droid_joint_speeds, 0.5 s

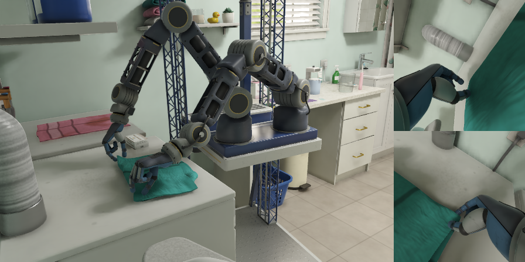R joints 98 27 -5 121 64 27 -63, 195 -579 30, 33 26 -91, 4 -97 -26, 9, tips 13 25 104, 13 55 105, 5 37 57, -8 34 51. L joints -66 55 1 80 -26 -23 8, 464 -566 30, 22 -45 -86, -3 88 -47, 8, tips 13 -25 104, 13 -55 105, 6 -36 58, -8 -35 51. Torso joints 482. Camera 1203 -679 427, -89 34 -31, 38 93 -5

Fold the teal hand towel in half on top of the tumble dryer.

[-0.06, 0.01, -0.05, -0.09, -0.10, 0.05, 0.14, 0.72, 0.000, -0.002, 0.000, 0.000, 0.003, 0.000, 0.000, 0.001, 0.005, 0.000, 0.001, 0.005, 0.01, 0.03, 0.04, -0.11, -0.04, 0.09, 0.02, 0.69, 0.000, 0.005, 0.001, 0.000, -0.005, 0.001, 0.000, 0.000, 0.002, 0.000, 0.003, 0.005, 0.000]
